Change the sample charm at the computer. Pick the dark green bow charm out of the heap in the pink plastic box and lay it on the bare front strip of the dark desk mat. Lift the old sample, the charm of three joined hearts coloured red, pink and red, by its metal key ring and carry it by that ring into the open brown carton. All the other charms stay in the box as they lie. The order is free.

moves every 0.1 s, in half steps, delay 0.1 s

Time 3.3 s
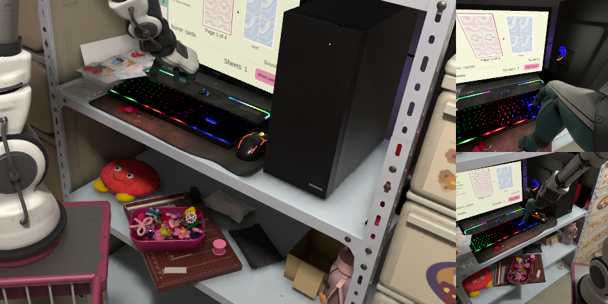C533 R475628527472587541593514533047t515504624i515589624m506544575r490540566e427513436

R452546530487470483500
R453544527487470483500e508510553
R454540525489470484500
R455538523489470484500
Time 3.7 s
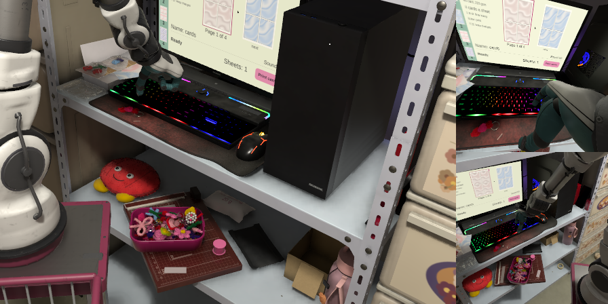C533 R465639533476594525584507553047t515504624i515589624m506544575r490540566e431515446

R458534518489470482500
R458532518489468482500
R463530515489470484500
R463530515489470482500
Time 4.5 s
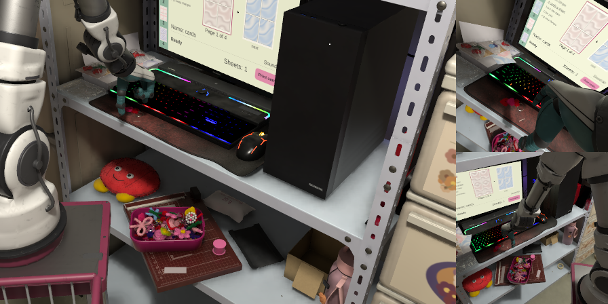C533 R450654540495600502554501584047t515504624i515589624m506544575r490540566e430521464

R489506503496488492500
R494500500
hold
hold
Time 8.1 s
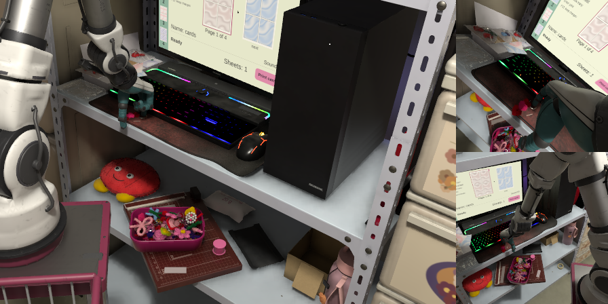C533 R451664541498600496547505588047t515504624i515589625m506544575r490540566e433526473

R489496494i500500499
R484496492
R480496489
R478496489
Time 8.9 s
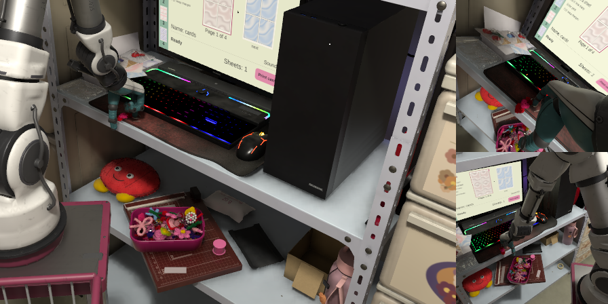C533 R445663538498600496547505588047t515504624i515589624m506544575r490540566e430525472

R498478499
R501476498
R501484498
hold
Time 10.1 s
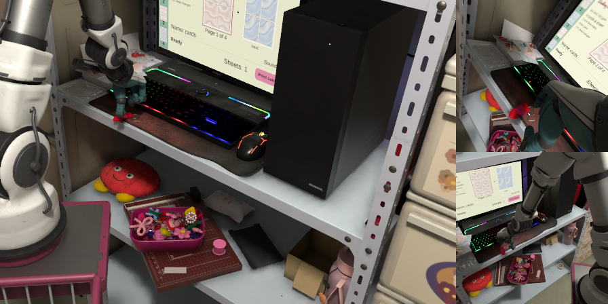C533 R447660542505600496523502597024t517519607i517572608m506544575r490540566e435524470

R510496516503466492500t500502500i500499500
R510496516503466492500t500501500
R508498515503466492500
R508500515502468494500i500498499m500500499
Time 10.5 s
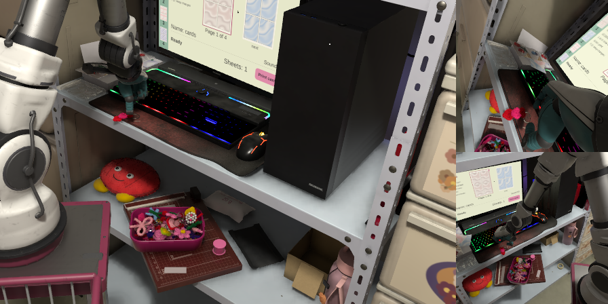C533 R450660546511599500497501600019t517523607i517570608m506544575r490540566e445526469

R506500515502470494500i500499500m500499500
R504510508501478496500
R501518503501486498500
R500514500
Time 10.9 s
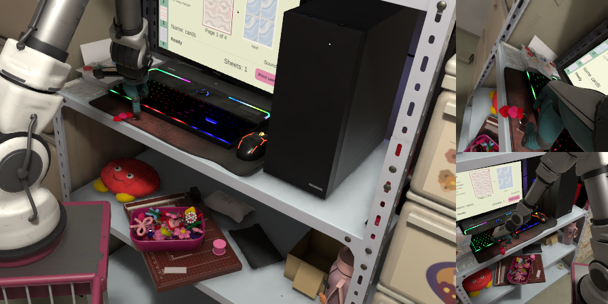C533 R451662549515599503478501598018t517523607i517570608m506543574r490540566e454530469

Rm500501500
hold
hold
R499498497502498501500
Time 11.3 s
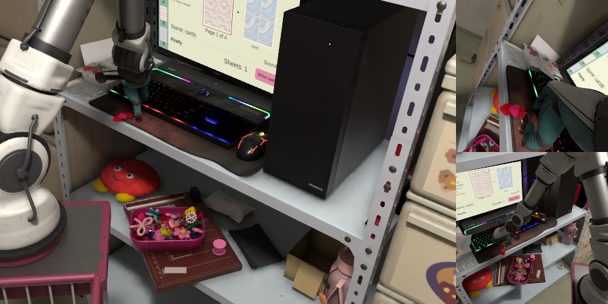C533 R451664549515599503476500597018t517523607i517570608m506544574r490540566e457531470

R496502499502494501500
R496506499499492502500
R494508498499490502500
R495508496499492502500
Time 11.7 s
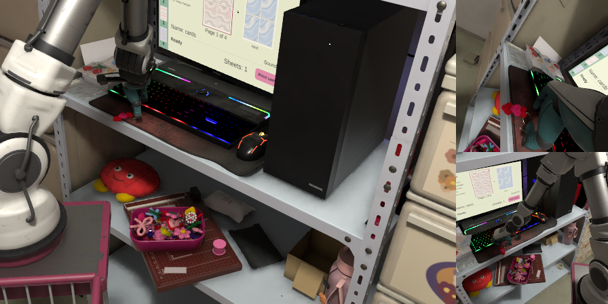C533 R451665549514599504472500596018t517523607i517570608m506544574r490540566e460533470

R497508497
R499508497
R499508497
R499508497
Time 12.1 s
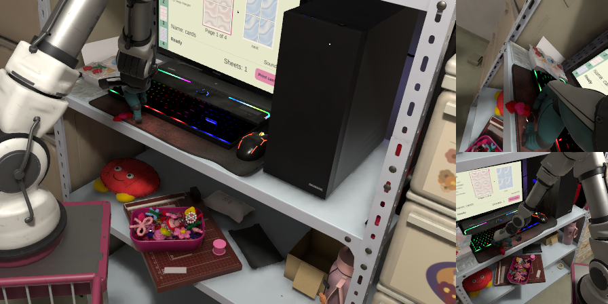C533 R451668549513599504470500595018t517523607i517570608m506544574r490540566e463535471

R498508499
R499496497i500501500
hold
hold
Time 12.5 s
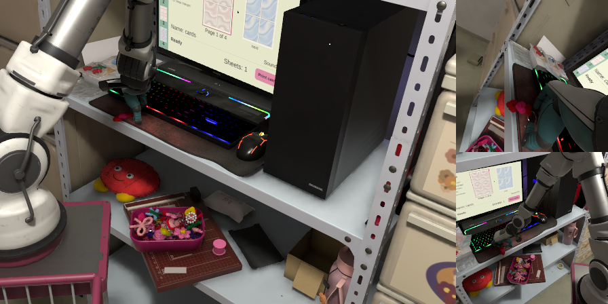C533 R451668549513599504470500595018t517523607i517570607m506544574r490540566e463536472

hold
hold
hold
Rt500504500i500497500
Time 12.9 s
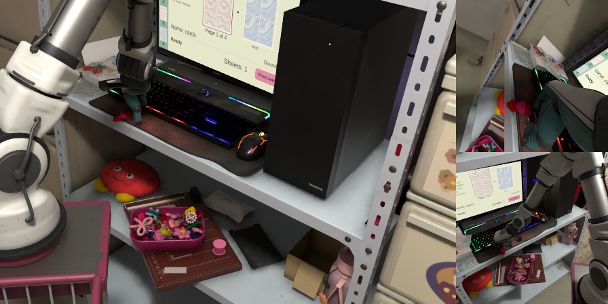C533 R451668549513599504470500595018t517523607i517570607m506544574r490540566e463536471

Rt501505500i501495500
hold
Ri500495500
Rt500502500i500495500
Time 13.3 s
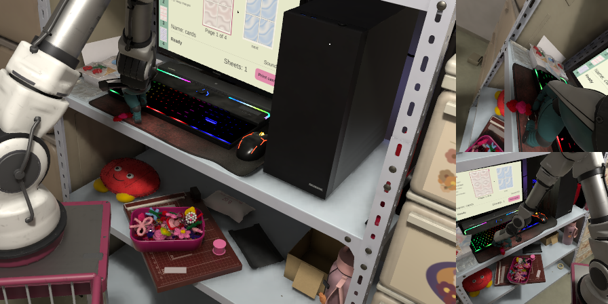C533 R451668549513599504470500595012t517527607i518566608m506544574r490540566e463536471

Ri500495500
Rt500503500i501495500
R498498499t500500499i500499499
Rt500503498i500497498m500500497r500500497
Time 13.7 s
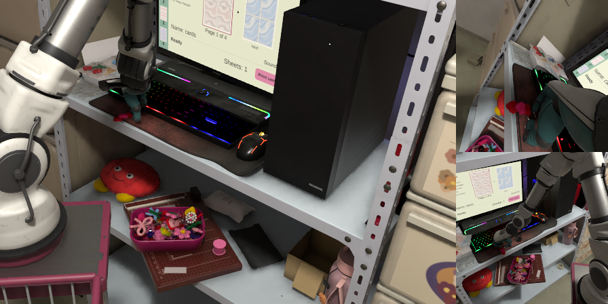C533 R451668549513599504470500595009t517528607i518563608m506544574r490540566e463535471

R499500497i500497498
R499500497t501505498i501496498m500500497r500500497
Ri501495499m500500497r500500497
R499500497t500503498m500500497
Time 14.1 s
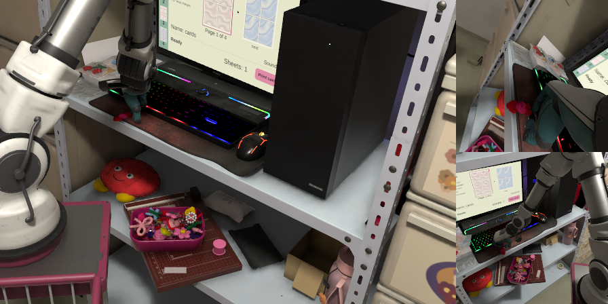C533 R451668549513599504470500595009t518529607i518563607m506544571r490540563e463536472

Rm500500497r500500497
hold
Rm500500497r500501497
hold
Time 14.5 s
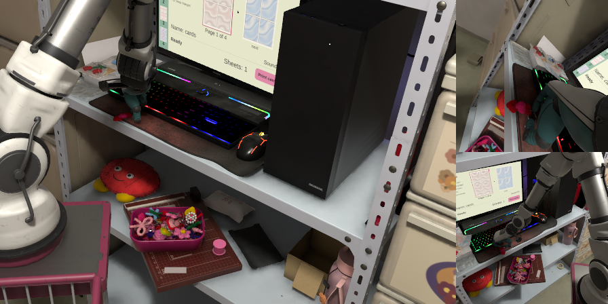C533 R451668549513599504470500595009t518529607i518563608m506544568r490540560e463536472

hold
R499494497m500501498r500501499
R499484497
R499474497
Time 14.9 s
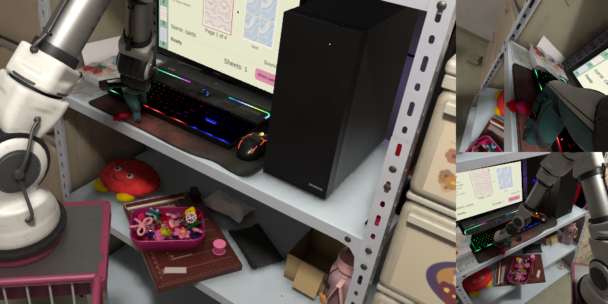C533 R451668549513599504470500595009t518530606i518563608m506545565r490542558e463536471

R497464497
R497450497t500503499i501496498
R496442494t500503500i500497499
R497446495t500503502i500497502m500499510r500498509
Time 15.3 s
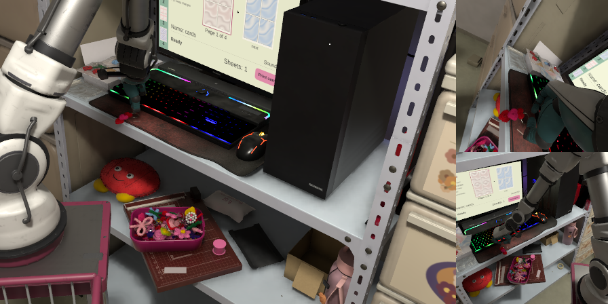C533 R450659549513599504470500595003t518533605i519557606m506545564r490542557e461532466

R499470497t500503502i500497502
Rt499504501i500497501r500499507
Ri500495500
Rt500499500i500501500
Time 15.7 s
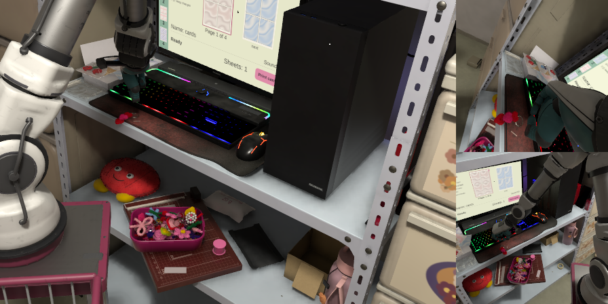C533 R450654549513599504470500595000t517537607i519554608m506544574r490540566e459529461

R495500496500494500500t500486500i498517500
R492502493499488502500t500483501i498518500
R490506491496480505500t499486500i498515499
R485510487496472505500t499492501i499508499
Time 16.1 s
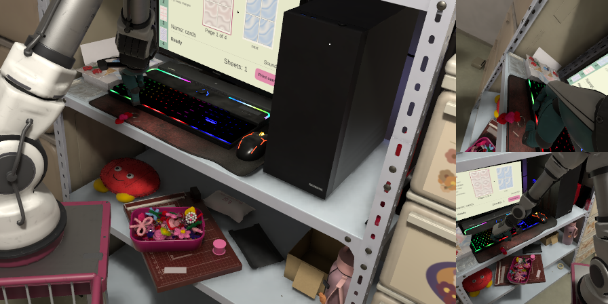C533 R449655548512599504464501593017t517524607i517568608m506544574r490540566e463530460

R484512486496466507500t499497499
R482512485496466507500
R484512486496466507500t500500499
R483512488496466507500
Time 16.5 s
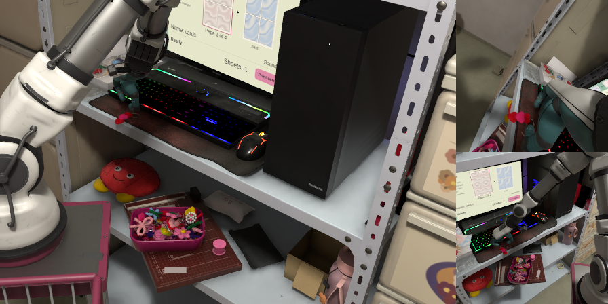C533 R446659545507600503442502582024t516519606i516574607m506544574r490540566e480540457

R483512488496466507500
R483512488497468508500
R487514489498476506500
R492518493497486503500
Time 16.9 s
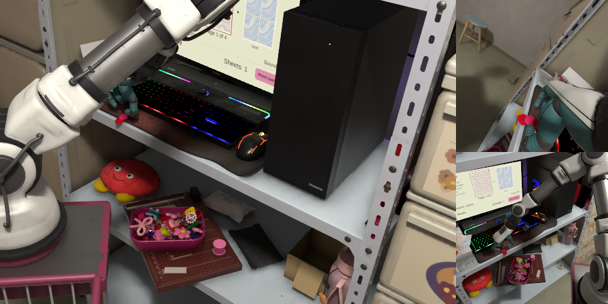C533 R442662543501600501424500565024t516519606i516574607m506544574r490540566e494553455

R496522494
R499522497
R501516496
R504506493
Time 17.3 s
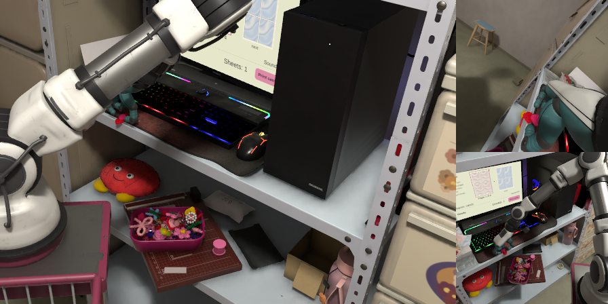C533 R442667543500600500421500562024t516519606i516574607m506544574r490540566e498559458

R511500487
R516498484
R518496485
R520496484
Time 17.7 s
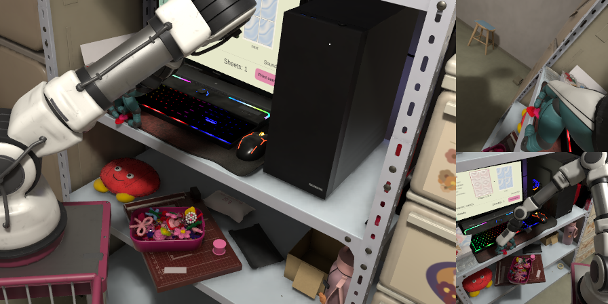C533 R445668540500600500422500562024t516519606i516574607m506544574r490540566e499560456

R518496485
R515496486
R509498490
R502498494
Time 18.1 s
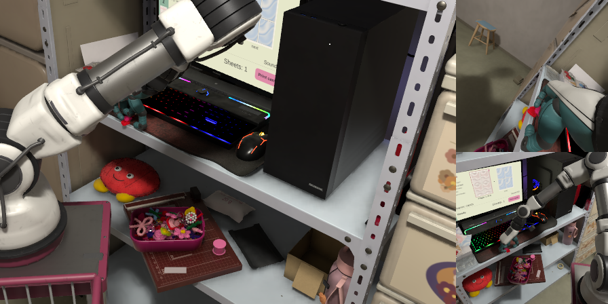C533 R448668537500600500422500562024t516519606i516574607m506544574r490540566e501561451

R494492498
R487486500
R488480511500496500500
R495472522500494500500
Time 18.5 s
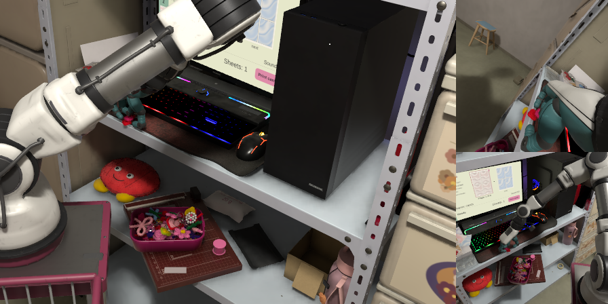C533 R447666538500600500421500562024t516519606i516574607m506544574r490540566e501560451

R502476539500488500500
R506488552500480500500
R506498551500478500500
R505498537500484500500
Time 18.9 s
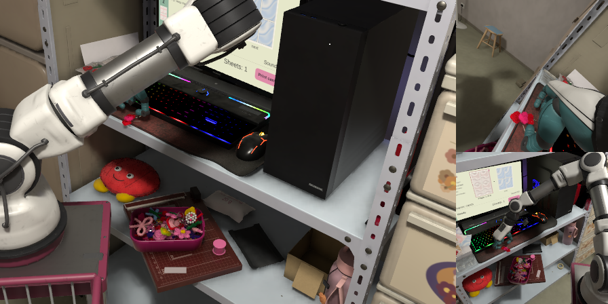C533 R448663547500600500415500552024t516519606i516574607m506544574r490540566e502565456

R501496522502492501500
hold
hold
R499498497t500502500i500498500
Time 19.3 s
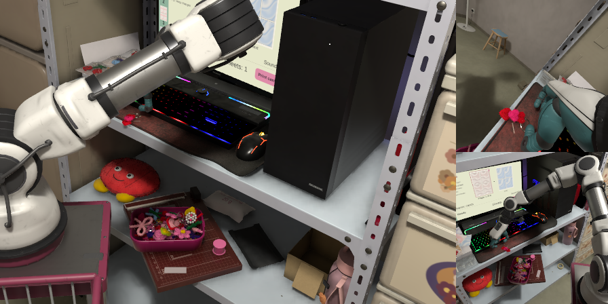C533 R449663551500600500412500548024t516519606i516574607m506544574r490540566e504570460

R501500496t500501500i500499500
R504502495503504499500
R506504494503508497500i500499500
R506504494503508497500t500502499i500497499m500500498r500500498
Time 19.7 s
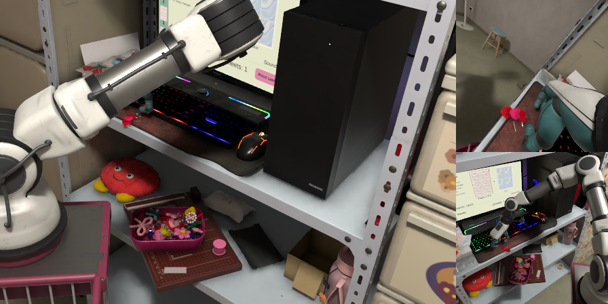C533 R449664551500600501413500549023t516520606i517573607m506544574r490540566e504570460

R506504494503508499500t500499500i500499500m500499500r500500499
R504504495t500501500r500500501
R501508498503502499500t500503500i500498500m500500499r500500499
R498510499t500501500i500499500m500501500r500500501
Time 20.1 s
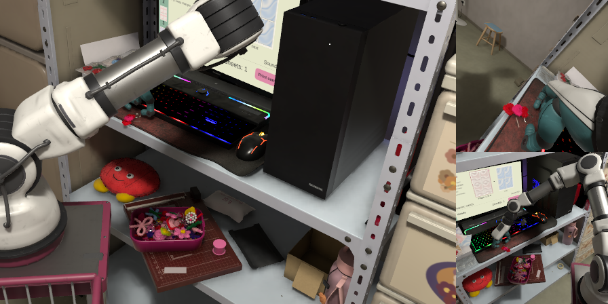C533 R451666550501600503415500553021t516521606i517572607m506543574r490540566e503568458

R499508497t501503499i501496499m500500498r500500498
R499508497t500499500i500500501m500500501r500500501
R499508497t500502500i500498500m500499500r500501500
R496508499t500500501i499501501m500500502r500500501
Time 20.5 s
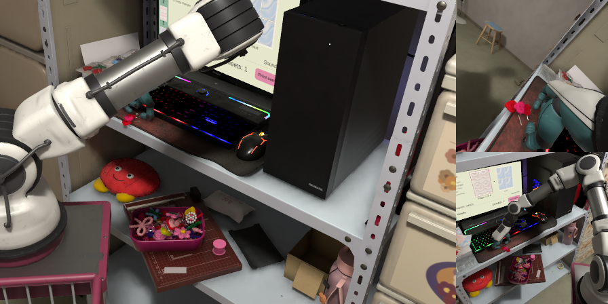C533 R451669550502600503415500553018t517523606i517569607m506543573r490540565e504569459

R499496497m500500501r500500501
Ri499502502
hold
hold
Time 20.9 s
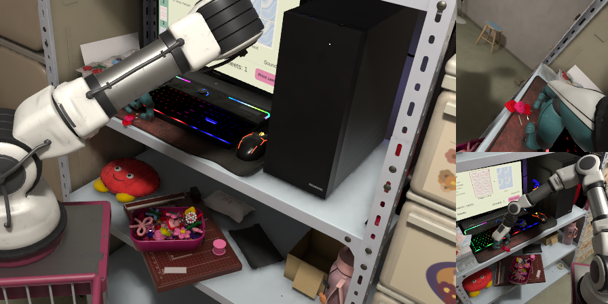C533 R451668550502600503415500553017t517523607i517569607m506543574r490540566e504569459

Ri500502501
hold
Rt501505500i501496501
hold
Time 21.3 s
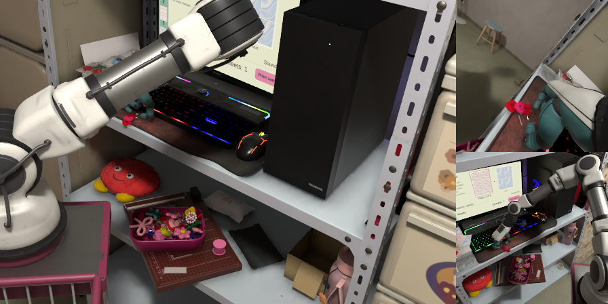C533 R451668550502600503415500553017t517524607i517569608m506543574r490540566e504569459

Ri500495500
Rt500503500i500495500
Ri500495500
Rt500502500i501495500
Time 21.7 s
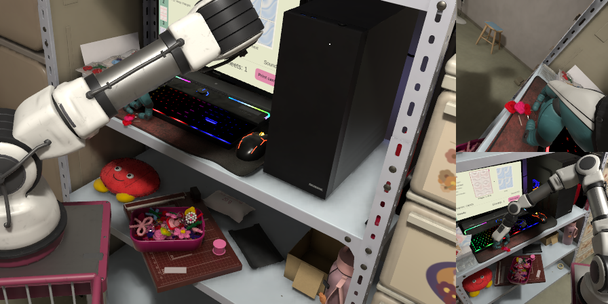C533 R451668550502600503415500553009t517529607i518564608m506543574r490540566e504569459

Rt500499499i500499499
Rt500501498i500497498m500500498r500500498
R499500497t500502498i500497498m500500497r500500497
Rt500504499i500496499m500500497
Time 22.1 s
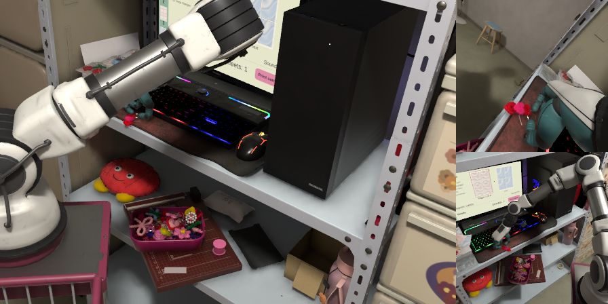C533 R451669550502600503415500553009t517528606i518562607m506543573r490540565e504569459

R499500497m500500497r500500497
Rm500500497r500500497
Ri501496499m500500497
Rm500500497r500500497
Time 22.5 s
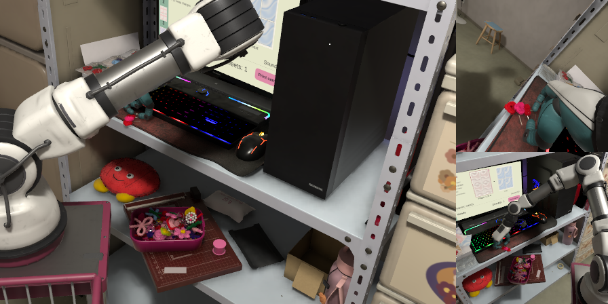C533 R451669550502600503415500553009t518529607i518563607m506543569r490540561e504569459

hold
Rm500500497r500501498
hold
hold
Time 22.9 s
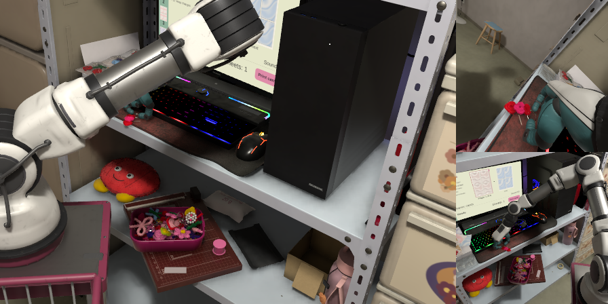C533 R451669550502600503415500553008t518529607i518563608m506543566r490541559e504569459

R496494499m500501499r500501499
R496488499
R499482497
R499478497
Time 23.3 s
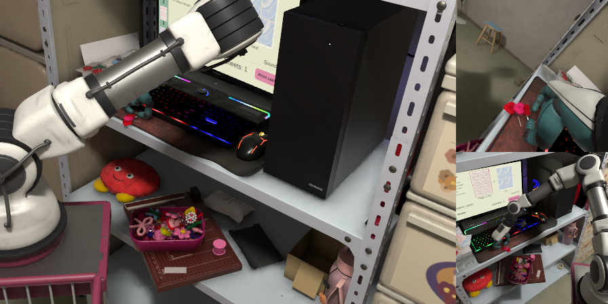C533 R451667551502600503415500553009t518530607i518563608m506544564r490542558e504569459

R499474497
R499470497
R499464497
R498458499
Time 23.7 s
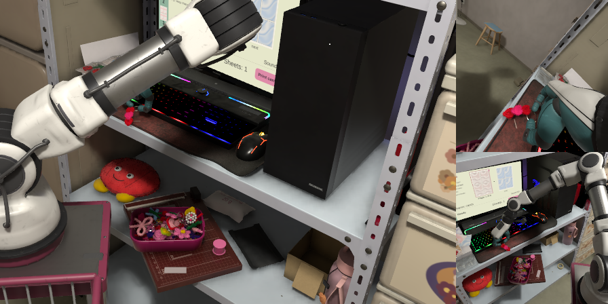C533 R451662550502600503415500553009t518530607i518563608m506544564r490542558e503566457

R500460500
R499464497
R499474497
R499484497
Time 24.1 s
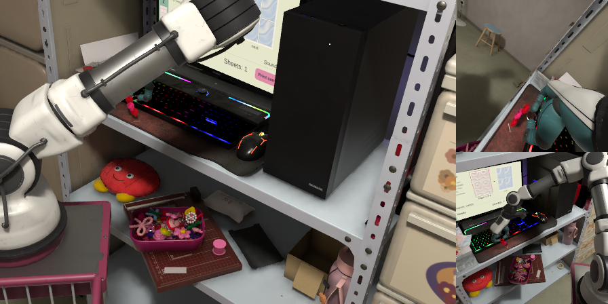C533 R451655550502600503415500553009t518530607i518563608m506544564r490542558e501563455

R498490499
hold
hold
hold
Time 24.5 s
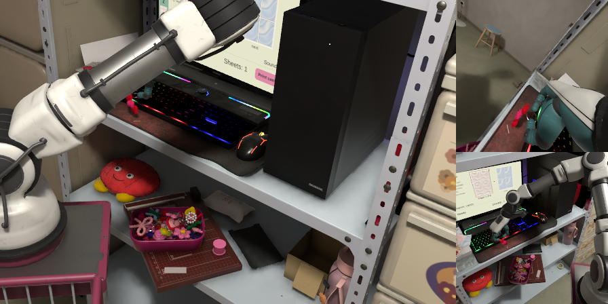C533 R451654551502600503415500553009t518530607i518563608m506544564r490542558e501562454

R496494480507500498500
R492492461515498494500
R491492444525498494500
R490496436531498495500
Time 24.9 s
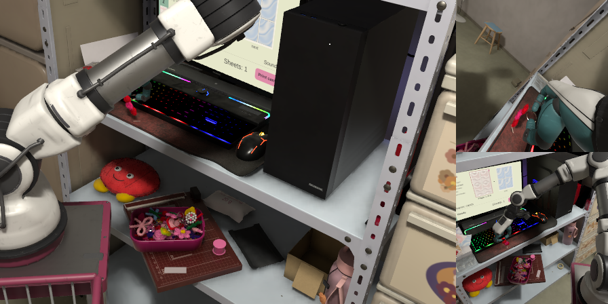C533 R450653546504599511415498553009t518530607i518563608m506544564r490542558e501559450

R490504434534498499500
R491514438535498501500
R496524442536498506500
R497534444535498509500
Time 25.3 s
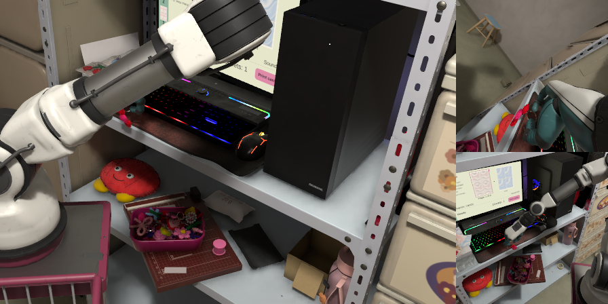C533 R448655533505593536414486549009t518530607i518563608m506544564r490542558e504559432

R501544452535500509500
R503556459535502509500
R510572463535506509500
R516584472534510507500
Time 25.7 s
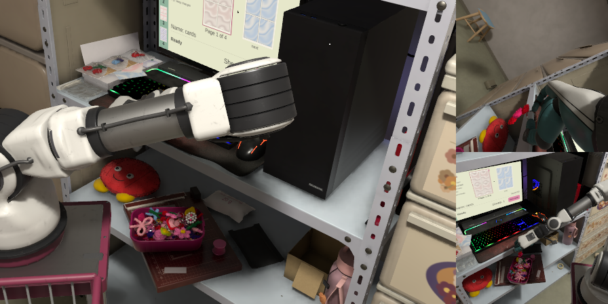C533 R449666525499581559416467544009t518530607i518563608m506544564r490542558e515581415

R521594480530514504500
R529598489525518500500
R537596497520522496500
R546592502516526497500
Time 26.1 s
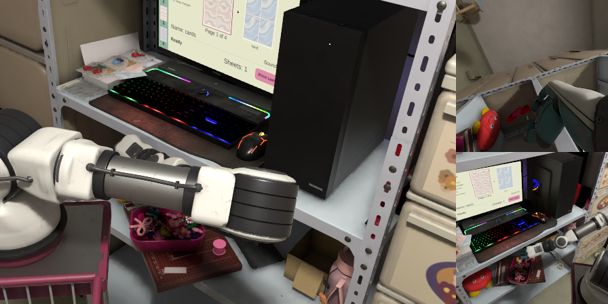C533 R455686522506566575422456545009t518530607i518563608m506544564r490542558e520617400

R560582503511528499500e477602463
R573570503506532502500e473586460
R583556498504534508500e469572454
R589544492502534513500e461566445
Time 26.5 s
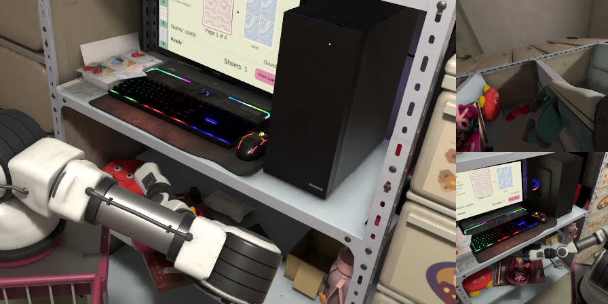C533 R469703523522560577434451557009t518530607i518563608m506544564r490542558e515641391

R596534483503532516500e464548448
R595528479507530517500e485508474
R599524476508530520500e494496481
R597520473508530520500e496492486
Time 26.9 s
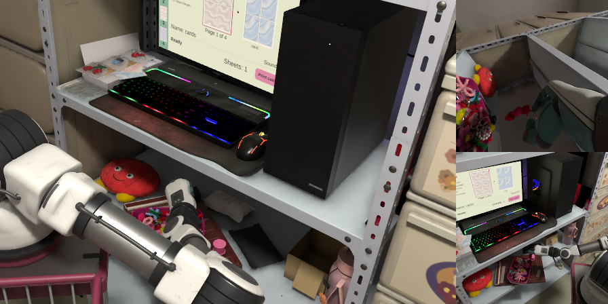C533 R491712520532561573456442568009t518530607i518563608m506544564r490542558e509650382

R595516468510528520500e496492486
R596514464511528518500
R597514462511528518500
R597514462512528521500e498498493
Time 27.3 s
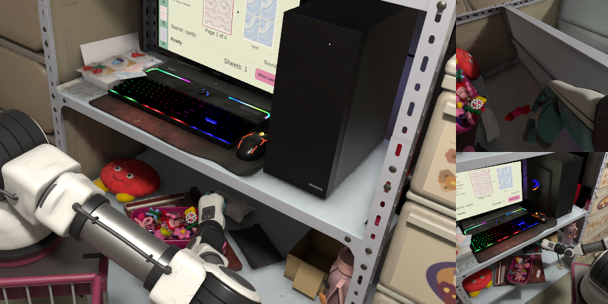C533 R512716513537561570480432570009t518530607i518563608m506544564r490542558e507649378

R597514461514526521500e501494498
R598514459516526520500
R596512458516526520500
R594512457515526520500e498508499
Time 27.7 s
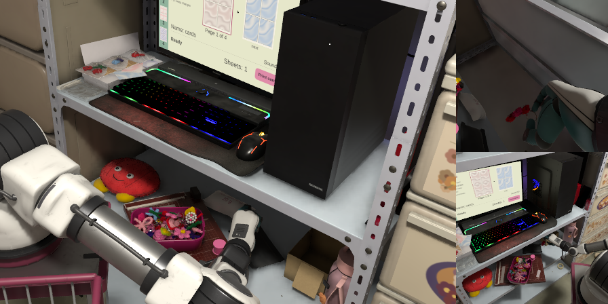C533 R534720504541560569505423564009t518530607i518563608m506544564r490542558e506650376

R588510457515524518500e506498508
R582508462515520518500
R565506469512516515500
R541504478508512509500
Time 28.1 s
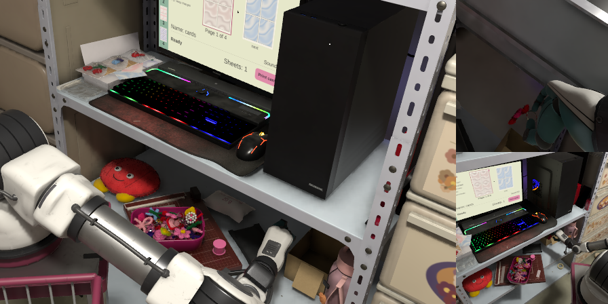C533 R553722496543558569526419552009t518530607i518563608m506544564r490542558e506650376

R521500488
hold
R498496499500502500500
hold
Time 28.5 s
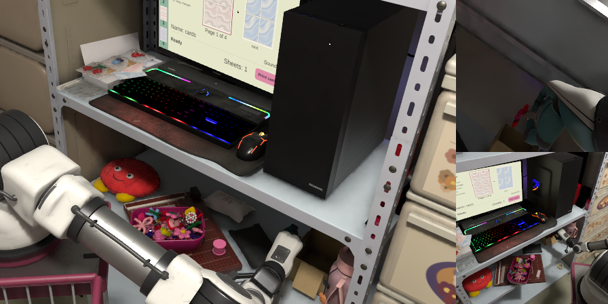C533 R557723494544558569530418549009t518530607i518563608m506544564r490542558e506651377

hold
R517500512500502500500
R538504525497504501500
R557510538495506503500e517514550
